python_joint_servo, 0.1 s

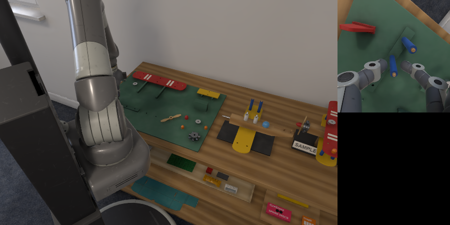R joints -70 42 -4 108 -3 30 -6, 276 495 821, 3 6 -100, 49 87 7, 25, tips 0 -25 176, 30 123 159, 0 23 178, -30 125 157. Torso joints 772. Base. Camera -50 -518 1636, 40 63 -67, 84 -55 -2
arm.servo_j([-1.217, 0.739, -0.067, 1.880, -0.046, 0.525, -0.100])
arm.gripper.move(0.025)
arm.move_thumb(0.000, -0.025, 0.176)
arm.move_index(0.030, 0.123, 0.159)
arm.move_middle(0.000, 0.023, 0.178)
arm.move_ring(-0.030, 0.125, 0.157)
torso.move(0.772)
base.move(0.000, 0.000, 0.000)

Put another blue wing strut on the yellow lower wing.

arm.servo_j([-1.215, 0.750, -0.065, 1.880, -0.043, 0.512, -0.097])
arm.move_thumb(0.000, -0.024, 0.176)
arm.move_index(0.030, 0.125, 0.157)
